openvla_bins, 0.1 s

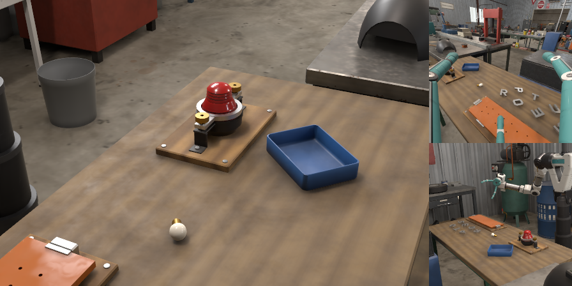R -384 -19 567, 96 4 27, 12 83 -55, 175, tips 0 -96 200, 83 48 200, -83 48 200. Camera 577, -1 -86 -51

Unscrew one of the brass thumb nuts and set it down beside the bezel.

128 128 128 128 128 128 255 128 128 128 128 128 128 128 128 128
